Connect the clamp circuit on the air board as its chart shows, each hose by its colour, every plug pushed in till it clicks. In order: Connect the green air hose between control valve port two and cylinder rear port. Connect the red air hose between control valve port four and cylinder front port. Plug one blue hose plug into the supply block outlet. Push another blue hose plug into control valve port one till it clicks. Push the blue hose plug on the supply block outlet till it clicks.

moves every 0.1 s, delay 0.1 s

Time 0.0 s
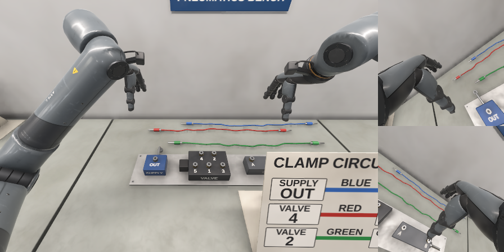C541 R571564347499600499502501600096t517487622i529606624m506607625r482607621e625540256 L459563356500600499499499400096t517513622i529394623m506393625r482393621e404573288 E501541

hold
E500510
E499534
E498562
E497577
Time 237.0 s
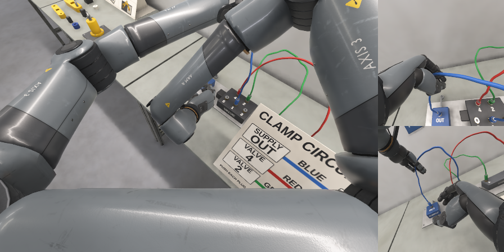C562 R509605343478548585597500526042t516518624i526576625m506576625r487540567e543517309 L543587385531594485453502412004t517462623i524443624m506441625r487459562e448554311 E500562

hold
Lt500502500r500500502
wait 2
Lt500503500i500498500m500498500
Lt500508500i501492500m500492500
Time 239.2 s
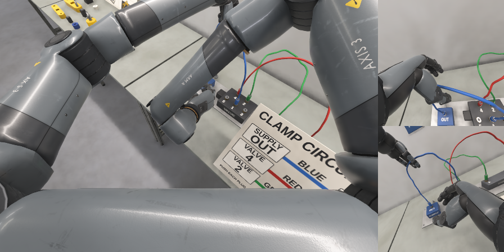C562 R509605343478548585597500526042t516518624i526576625m506576625r487540567e543517309 L540577386531594486453502412062t516493624i527414624m506413624r487460567e446550312 E500562

L495485502
L492475504e497485501
L490467505
L488464505
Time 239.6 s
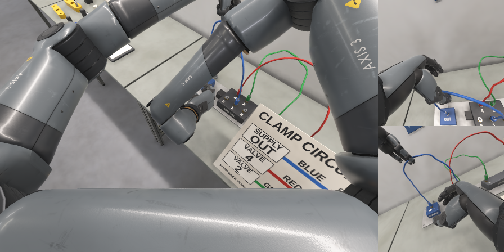C562 R509605343478548585597500526042t516518624i526576625m506576625r487540567e543517308 L537569388531594486453502412063t516493624i527414624m506413624r487460567e445547312 E500562

L486465504500501500500
L481469503500504500500
L476473501500507500500
L471477499500510500500
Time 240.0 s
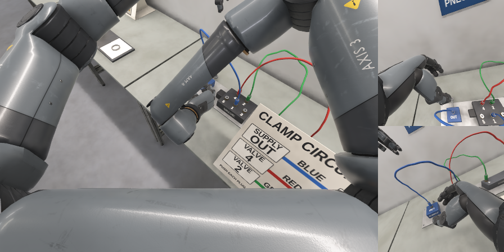C562 R509605343478548585597500526042t516518624i526576625m506576625r487540567e543517309 L529555389530594485450502414063t516493624i527414624m506413624r487460567e444540313 E500562

L469481497500511500500
L469484497499511500500
L472486497499510501500
L479488498500508501500
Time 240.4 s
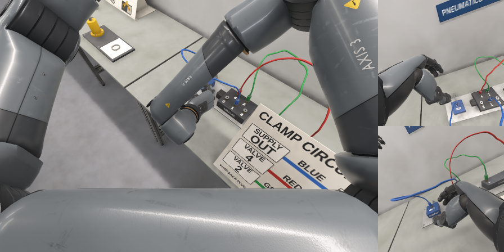C562 R509605343478548585597499526042t516518624i526576625m506576625r487540567e543517309 L515546388527594479435502424063t516493624i527414624m506413624r487460567e437536312 E500562

L485491499500506500500
L492496499
L497499499500501500500
hold
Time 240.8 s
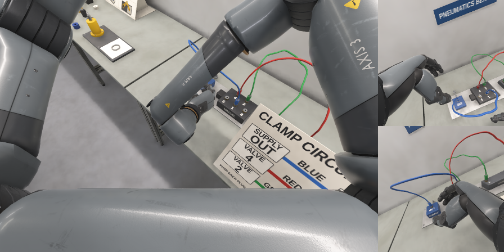C562 R509605343478548585597500526042t516518624i526576625m506576625r487540567e543517309 L510544387526594478431502428063t516493624i527414624m506413624r487460567e436535312 E500562

hold
hold
hold
hold
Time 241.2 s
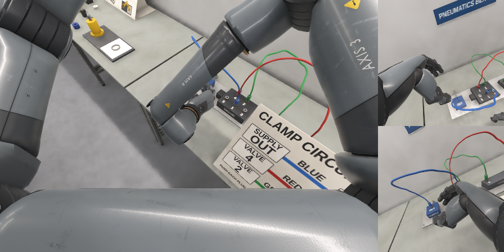C562 R509605343478548585597500526042t516518624i526576625m506576625r487540567e543517309 L510544387526594478431502428063t516493624i527414624m506413624r487460567e436535312 E500562

L501500500
hold
hold
hold
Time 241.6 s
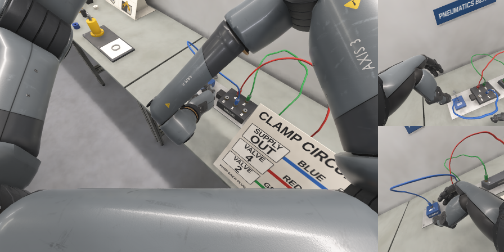C562 R509605343478548585597500526042t516518624i526576625m506576625r487540567e543517309 L511544387526594478431502428063t516493624i527414624m506413624r487460567e436535312 E500562

hold
hold
R496501495t501499500i500501500m500501500
R491502490t501498500i500502500m500502500
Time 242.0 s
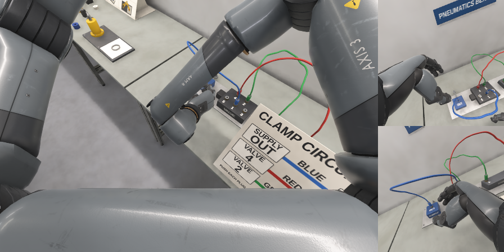C562 R508606342478549585597500526042t517518624i526576625m506577625r487540567e543517309 L511544387526594478431502428063t516493624i527414624m506413624r487460567e436535312 E500562

R486503485t500498500
R482504482t500498500i500502500
R480504480t500498500m500501500
R480504480t500498500i500502500m500502500
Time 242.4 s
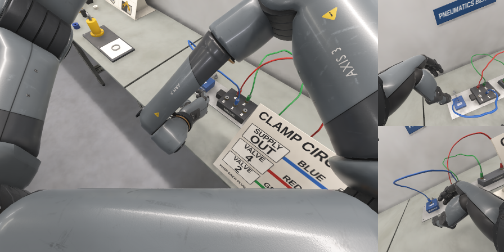C562 R502607336478549585597499526046t517516624i526578625m506578625r487540567e538520308 L511544387526594478431502428063t516493624i527414624m506413624r487460567e436535312 E500562

R481504481t500498500
R484504483
R487503487
R490502490t500499500
